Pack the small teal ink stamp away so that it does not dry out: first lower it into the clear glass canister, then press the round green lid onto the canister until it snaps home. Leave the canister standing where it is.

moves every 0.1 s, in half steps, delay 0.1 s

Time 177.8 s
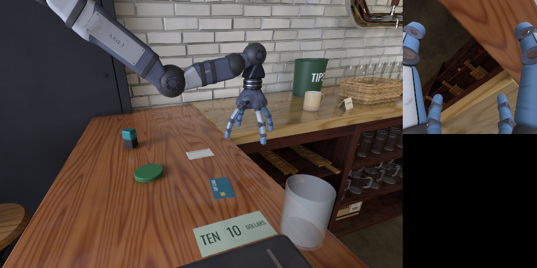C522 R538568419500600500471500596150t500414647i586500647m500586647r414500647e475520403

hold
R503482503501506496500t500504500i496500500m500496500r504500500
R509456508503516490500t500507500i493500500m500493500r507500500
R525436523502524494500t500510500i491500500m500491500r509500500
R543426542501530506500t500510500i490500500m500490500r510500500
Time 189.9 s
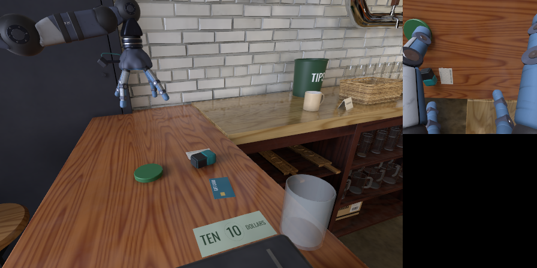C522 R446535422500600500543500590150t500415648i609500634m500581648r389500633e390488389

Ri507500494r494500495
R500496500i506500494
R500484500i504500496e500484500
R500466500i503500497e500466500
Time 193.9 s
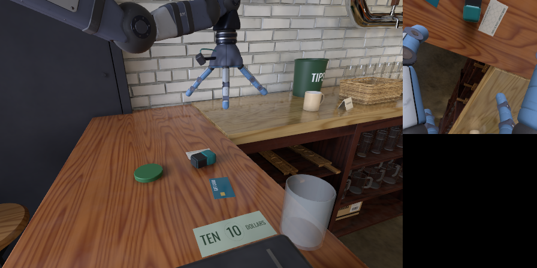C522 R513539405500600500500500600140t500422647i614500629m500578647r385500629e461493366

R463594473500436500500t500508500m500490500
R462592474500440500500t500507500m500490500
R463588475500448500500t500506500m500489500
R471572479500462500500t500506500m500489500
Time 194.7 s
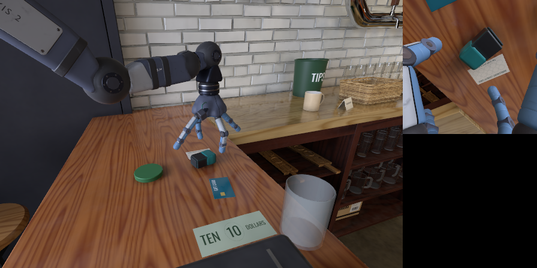C522 R502566397500600500447500585096t500441647i614500629m500553647r385500629e449512357

Rt500508500m500495500
Rt500508500m500496500
Rt500508500
Rt500505500
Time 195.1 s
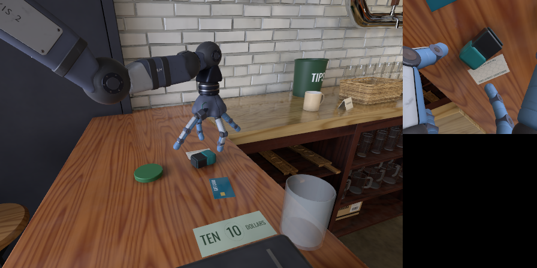C522 R502566397500600500448500585078t500452647i614500629m500546647r385500629e449513357

Rt500501500
R500510500t500503499i499500501m500492498r501500501
R500526500t500503500i501500500m500496500r500499500
R500538500t500505500m500495500
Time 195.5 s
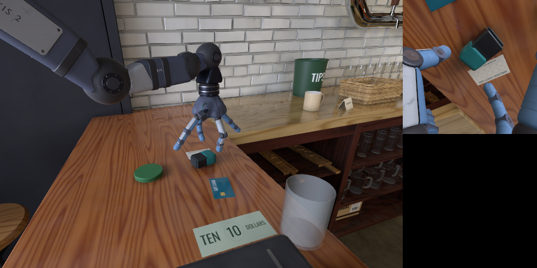C522 R502570397500600500448500585070t500455646i615500629m500541646r386500629e449513357

R500542500t500505500m500496500
R500540500t500505500m500495500
R500536500t500505500m500495500r500501500
R500526500t500505500m500495500
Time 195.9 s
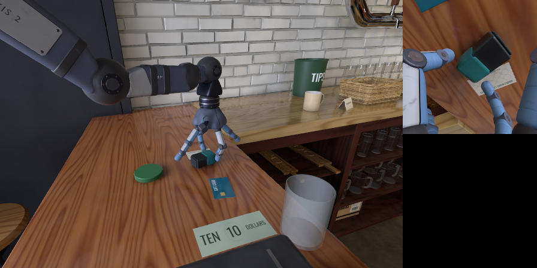C522 R502578397500600500448500585060t500461647i614500630m500537647r386500629e449513357

R500512500t500505500m500495500
Rt500505500m500495500
Rt500505500m500495500
Rt500505500m500495500
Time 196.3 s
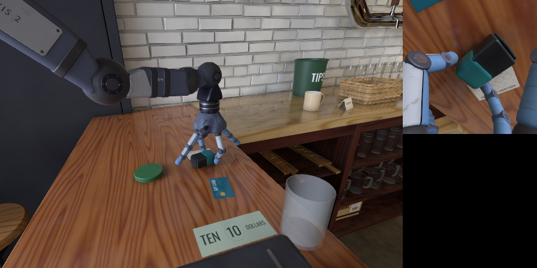C522 R502579397500600500448500585048t500467647i614500630m500531647r386500629e449513357

Rt500505500m500495500
Rt500505500m500495500
Rt500503499i501500499m500495498
Rt500506497i498500501m500489495r503500502
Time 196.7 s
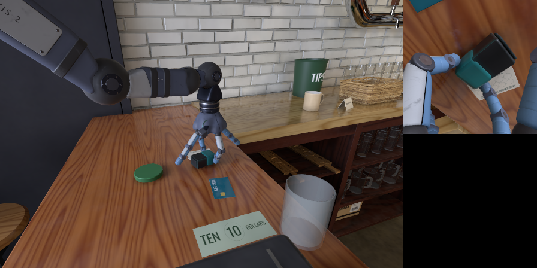C522 R502579397500600500448500585043t500470647i613500630m500529647r386500629e449513357

Rt500510495i495500504m500484492r506500505
Rt500511496i493500506m500485494r508500507
Ri494500504r506500505
Rt500511496i496500503r505500503
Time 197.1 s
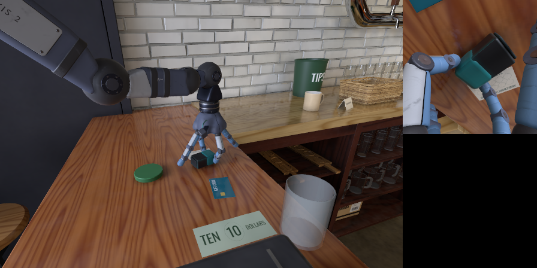C522 R502579397500600500448500585041t500470646i604500638m500527646r395500637e449513357

Ri497500502r504500503
Ri495500503m500485494
R500496500t500508497i497500502m500489496
R500488500t500506498i497500502m500492498
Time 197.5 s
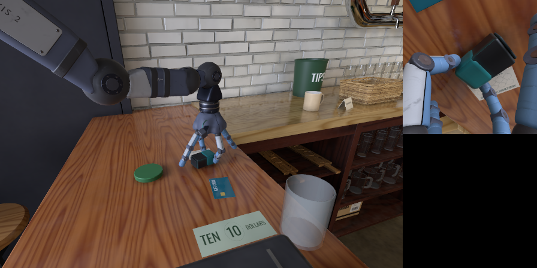C522 R502579397500600500448500585041t500470646i600500641m500527646r399500640e449513357

R500482500t500505498i498500501m500494498
R500476500t500504499i501500499m500495499r498500498
R500474500t500503499i503500498m500496498r496500497
R500474500m500496499r495500496
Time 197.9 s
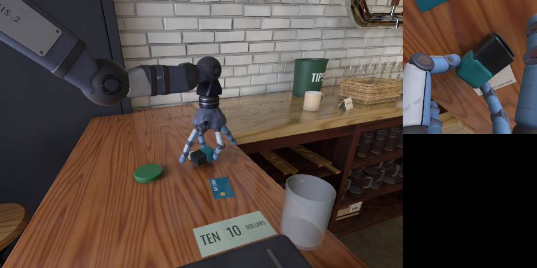C522 R502574397500600500448500585042t500470646i601500640m500528647r399500640e449513357

R496474499t500502499i503500498m500497499r493500495
R488476493i504500497r493500494
R482480488i504500497r493500495
R474486484t500502500i504500497m500497499r495500496
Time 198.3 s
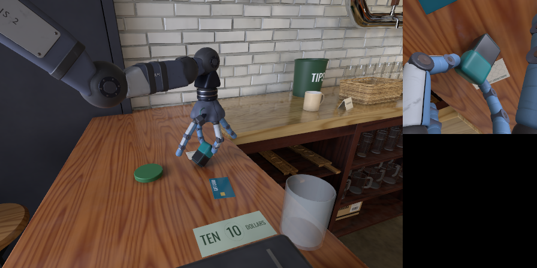C522 R500569396500600500448500585043t500470646i604500637m500529647r395500637e447515356

R470490483i504500497r495500496
R471496482
R473500483i503500498m500498499r496500497
R474502484
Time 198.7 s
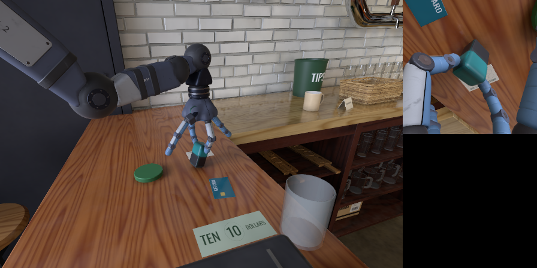C522 R493568392500600500448500585043t500470647i609500634m500529646r391500634e442520352

R477502487t500501499i501500499
R482500488i501500499
R486500492r499500499
hold
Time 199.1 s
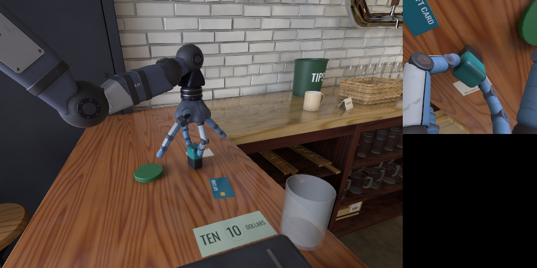C522 R489568390500600500448500585043t500469646i610500633m500529646r389500632e439523350

hold
Rm500498500r501500500
R500500500
Rt500499501i499500501m500501501r502500502
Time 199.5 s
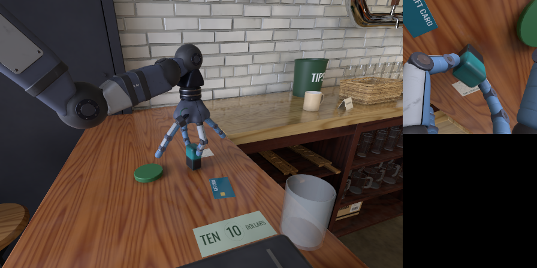C522 R489568390500600500448500585044t500469646i610500633m500529647r390500633e439523350

Rt500485505i493500505m500514504r507500505
Rt500468506i485500510m500532505r516500510
Rt500455501i480500511m500550500r520500512
Rt500464496i482500509r517500509
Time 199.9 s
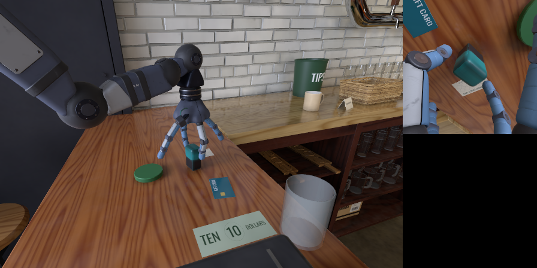C522 R489568390500600500448500585105t500438653i597500642m500559652r403500641e439523350

Rt500477495m500527494
hold
Rt500495499m500506498
Rt500497498
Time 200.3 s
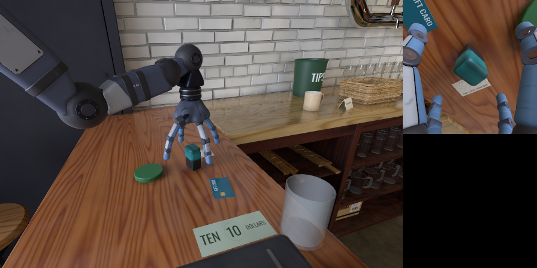C522 R489568390500600500448500585150t500415648i586500647m500585647r413500647e439523350

R497498497t500508499i496500500m500497500r504500500
R495494493500496500500t500512499i493500500m500492500r508500500
R495492493t500512500i491500500m500490500r510500500
R498494496t500508500i490500500m500490500r510500500
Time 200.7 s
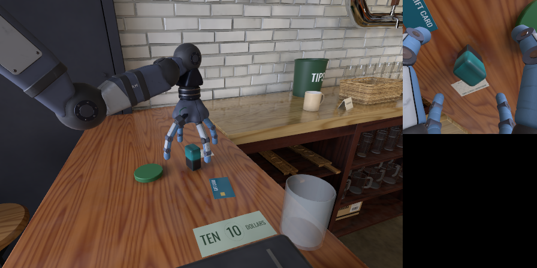C522 R488567389500600500446500584133t500427647i577500647m500576647r423500647e438523349

Rt500506500i490500500m500490500r510500500
Rt500505500i490500500m500489500r510500500
Rt500504500i489500500m500489500r511500500
Rt500505500i489500500m500489500r511500500
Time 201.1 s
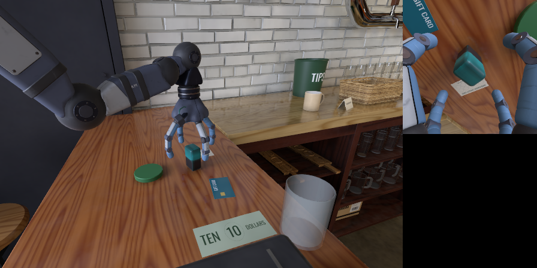C522 R488566388500600500446500584114t500433647i564500647m500563647r436500647e438523349

Rt500506500i489500500m500489500r511500500
Rt500507500i489500500m500489500r511500500
Rt500508500i489500500m500489500r511500500
Rt500508500i489500500m500489500r512500500
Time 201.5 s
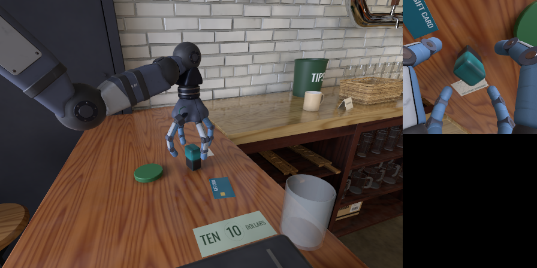C522 R488566388500600500446500584095t500441647i553500647m500552647r447500647e438523349

Rt500508500i495500500m500495500r505500500
Rt500508500i495500500m500495500r505500500
Rt500509500
Rt500505500
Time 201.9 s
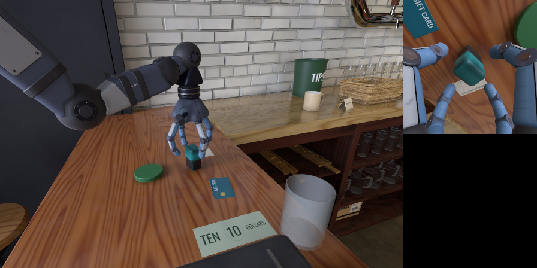C522 R488566388500600500446500584078t500451647i546500647m500545647r454500647e438523349

Rt500501500
Rt500504499i493500498m500492498r507500498
Rt500504500i496500500m500496500r504500500
Rt500505500i495500500m500495500r505500500
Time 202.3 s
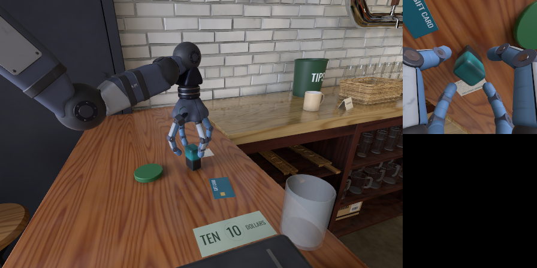C522 R488566388500600500446500584068t500456646i541500646m500540646r459500646e438523349

Rt500505500i496500500m500496500r504500500
Rt500505500i495500500m500495500r505500500
Rt500505500i495500500m500495500r505500500
Rt500505500i495500500m500495500r504500500
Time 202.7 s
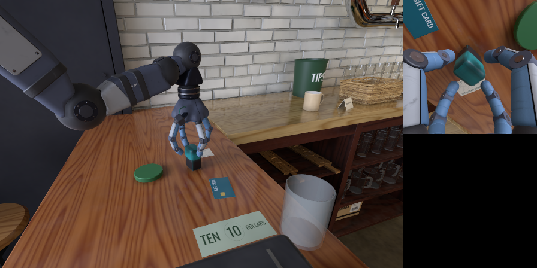C522 R488566388500600500446500584056t500463647i536500647m500535647r464500646e438523349

Rt500505500i495500500m500495500r505500500
Rt500505500i495500500m500495500r505500500
Rt500505500i495500500m500495500r505500500
Rt500505500i495500500m500495500r505500500
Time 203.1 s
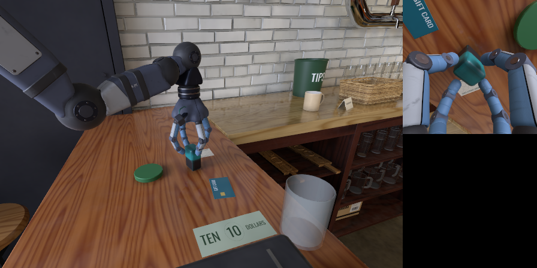C522 R488566388500600500446500584044t500469647i530500646m500529647r470500646e438523349

Rt500505500i495500500m500495500r505500500
Rt500499500i495500500m500500499r505500500
Ri495500500m500500499r505500500
Ri495500500r505500500
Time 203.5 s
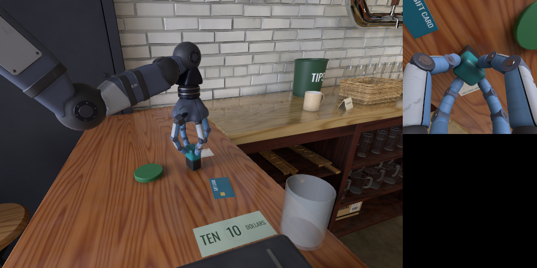C522 R488566388500600500446500584045t500469647i525500647m500530647r474500647e438523349

Ri495500500r500499500
Rt500504499i496500498m500495499r505500498
Rt500509497i490500495m500489496r511500495
Rt500512496i485500493m500484494r517500493
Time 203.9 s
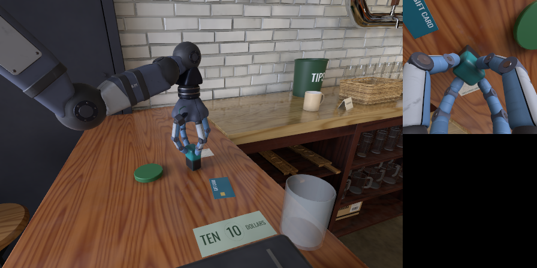C522 R488566388500600500446500584042t500470646i523500646m500528646r475500647e438523349

Ri485500493r516500493
Rm500485494
Rt500508497i487500494m500488495r513500494
Rt500507498i490500496m500490497r511500496
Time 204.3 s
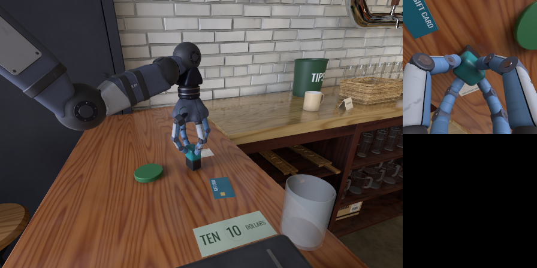C522 R488566388500600500446500584041t500471646i523500646m500528646r476500646e438523349

Rt500507497i489500495m500489496r512500495
Rt500509497i488500495m500488496r513500495
Rt500507498i490500496m500490497r511500496
Rt500507497i489500495m500489496r512500495
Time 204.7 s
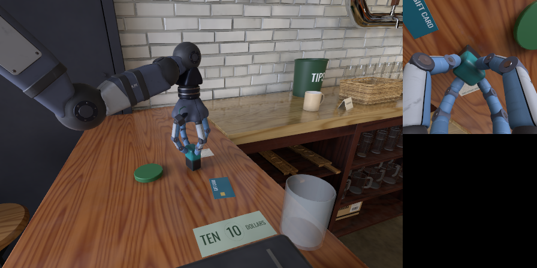C522 R488566388500600500446500584041t500471646i523500646m500528646r476500646e438523349

Ri490500496r511499495
hold
Rr512500495
Rt500509497i488500495m500487495r513500495
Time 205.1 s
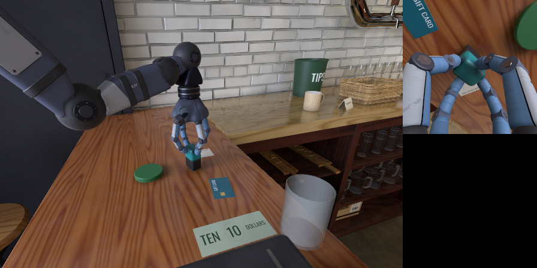C522 R488566388500600500446500584041t500471646i523500646m500528646r476500646e438523349

Rt500510497i486500494m500486494r515500494
Rt500510496m500485494r515500493
hold
hold
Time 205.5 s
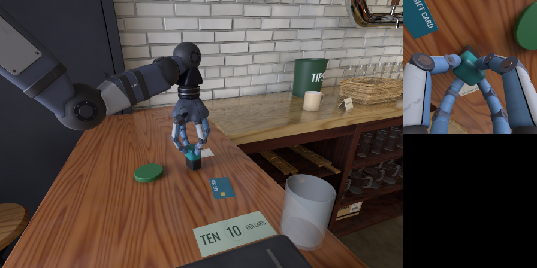C522 R488566388500600500446500584041t500471646i523500646m501528646r476500646e438523349

hold
R524486509
R547468515
R570452512
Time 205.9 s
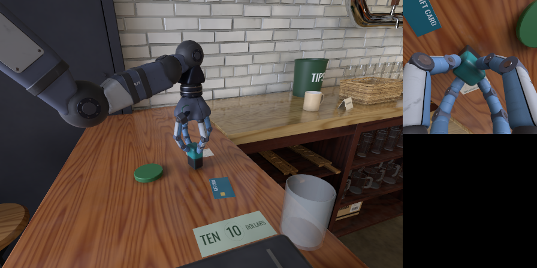C522 R494563390500600500446500584041t500471646i523500646m501528646r476500646e442520352

R578448499
R586444482
R585446468
R582450456
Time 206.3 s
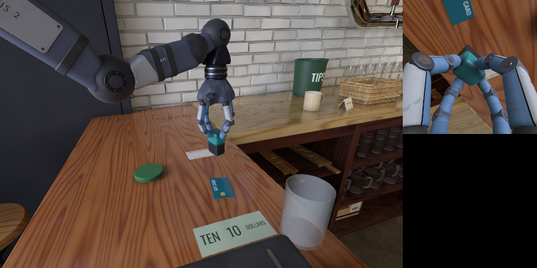C522 R513550386499600500446500584041t500471646i523500646m501528646r476500646e456508354

R577450446
R572450440
R567450436
R562454427
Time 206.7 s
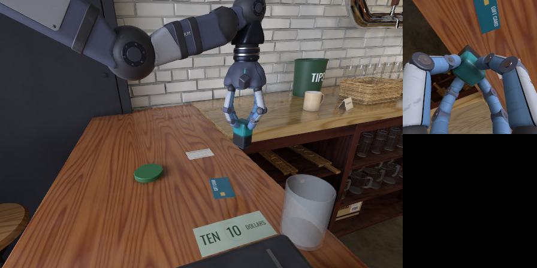C522 R529540373500600500446500584041t500471646i523500646m501528646r476500646e468497350

R555462419
R546474411
R538484405
R528492399
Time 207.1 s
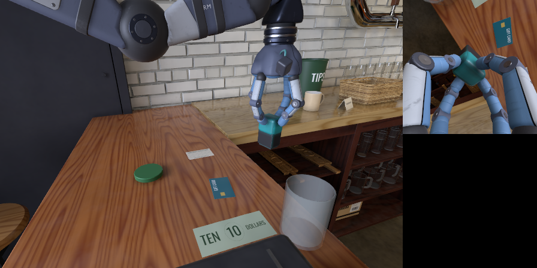C522 R538535353500600500446500584041t500471646i523500646m501528646r476500646e475491340

R522496397
R518500399
R517500403
R513500420
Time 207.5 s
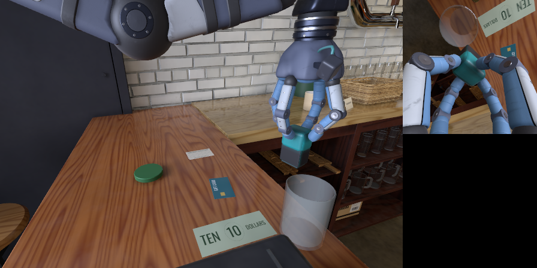C522 R542535334500600500446500584041t500471646i523500646m501528646r476500646e478490328

R509498441
R505498468
R503500490
Ri486501494m499485494r515499494
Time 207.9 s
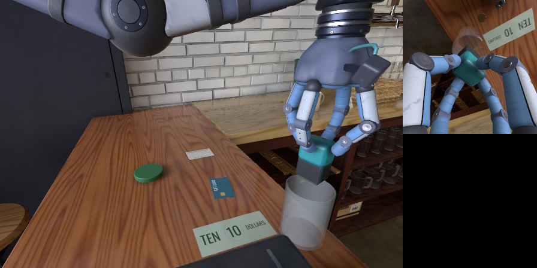C522 R543534326500600500446500584041t500471646i523500646m501528646r476500646e479489324

hold
hold
hold
R500516500
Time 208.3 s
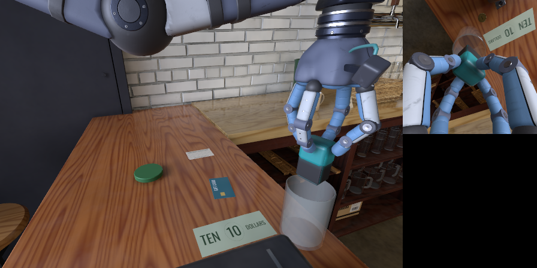C522 R543534326500600500446500584041t500471646i523501646m500528646r476500646e479489324

R501532498
R500548497
R501554498
R500556500
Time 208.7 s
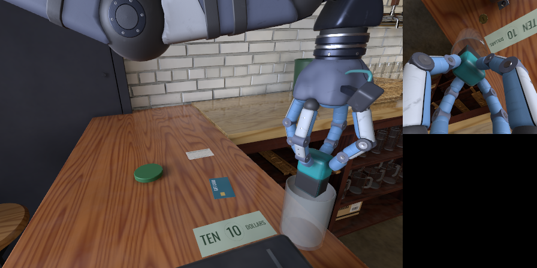C522 R543545325499600500446500584041t500471646i523501646m500528646r476500646e477491324

R500552500
R499544502
R500530500
R500514500
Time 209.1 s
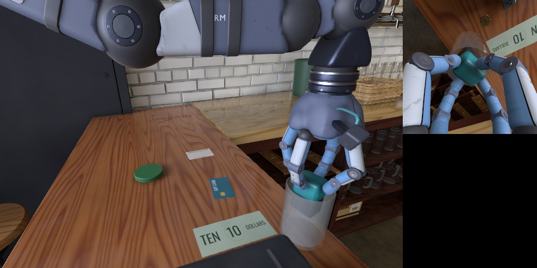C522 R543554325499600500446500584041t500471646i523501646m500528646r476500646e477493324

R500504500
hold
hold
R500504500t500508498i490500496m500488496r511500496
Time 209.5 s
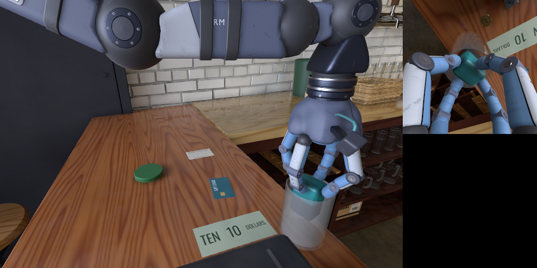C522 R543554325500600500446500584041t500471646i523501646m500528646r476500646e476493324

R500506500t500503499i496500499m500496499r504500499
Rt500499500i501500500m500501500r499500500
hold
R501496498t500499500i501500500
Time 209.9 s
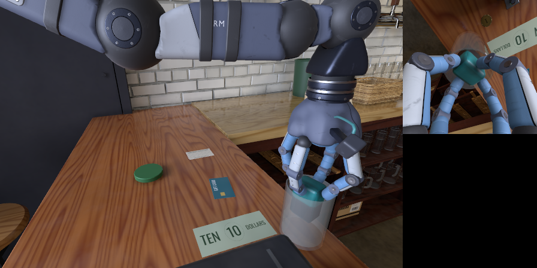C522 R543555325500600500446500584044t500469646i524501647m500529646r474500647e476493324

R500492500t500499500m500501500r499500500
R500478500t500497500i502500500m500502500r498500500
R494468501
R486468499t500499500i503500500r498500500
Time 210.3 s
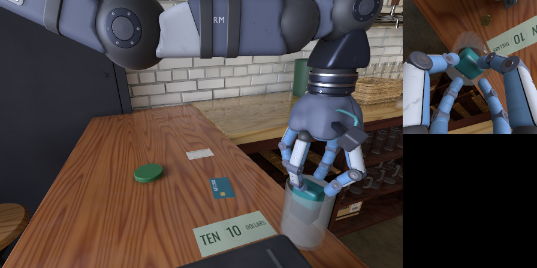C522 R542549325500600500446500584048t500466646i526501647m500531646r472500647e476494324

R474478500i506500500r495500500
R480488499t500501500m500501500
R492496501
R500498500
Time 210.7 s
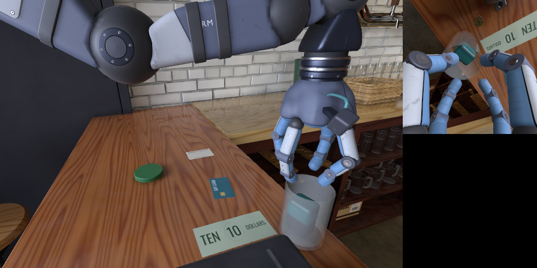C522 R539547325500600500446500584048t500467646i531501647m500532646r468500647e474498324

hold
B499501500
B496505502
B491513504
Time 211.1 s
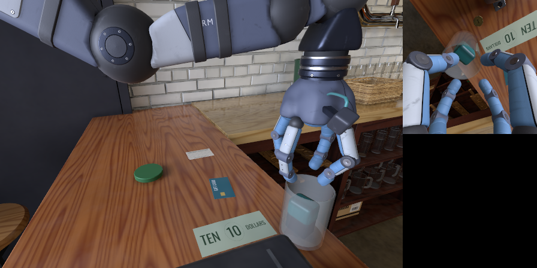C522 R538547326500600500446500584048t500467646i532500647m500532646r468500647e473497324

B484523507
B477533510
B471540513
B467546515
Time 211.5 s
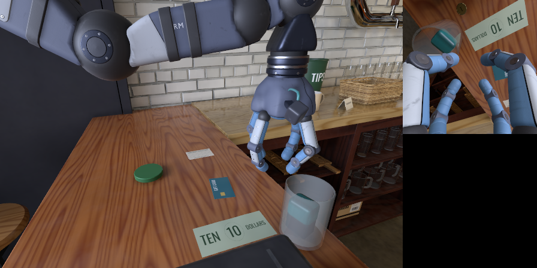C522 R522547341500600500443500582048t500467646i532501647m500532646r468500647e460497335

B464550516
B463553517
Ri501499500 B462554517
B462553517
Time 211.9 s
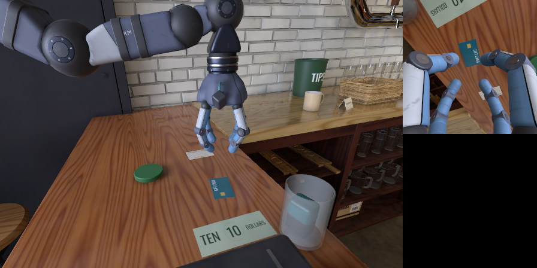C522 R501547360500600500439500580048t500467646i532500647m500532646r468500647e436497353

B464549516
B468544514
B473538512
B478531510
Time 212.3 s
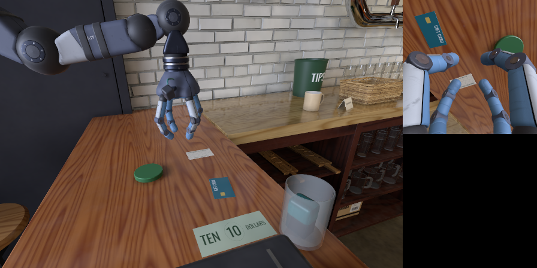C522 R479547377500600500436500577049t500467646i533500647m500532646r468500647e414497367

B484523507
B491513504
hold
hold
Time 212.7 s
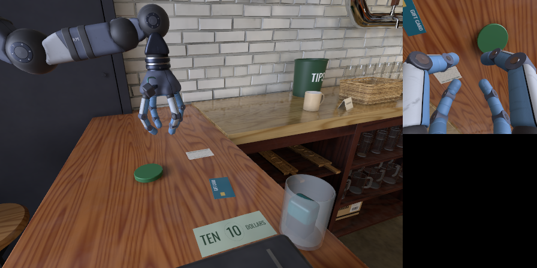C522 R471547383500600500435500576049t500467646i533500647m500532646r468500647e406498372

R488520498t500499500i501500500m500502500r498500500 B500500500
R473544499t500495500i505500500m500505500r495500500
R458566497t500492500i508500500m500508500r492500500
R457574496t500490500i510500500m500510500r490500500
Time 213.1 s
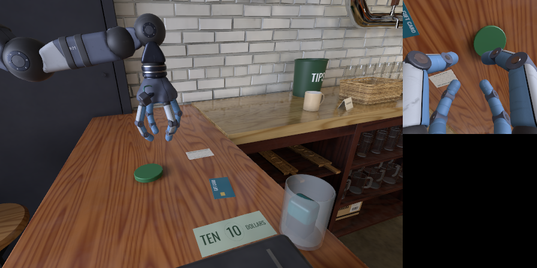C522 R465557382500600500435500576060t500461646i538500647m500538647r462500647e401504371

R453580495t500489500i511500500m500512500r489500500
R455574495t500489500i512500500m500512500r488500500
R464560497t500489500i512500500m500512500r488500500
R474544497t500489500i512500500m500512500r488500500
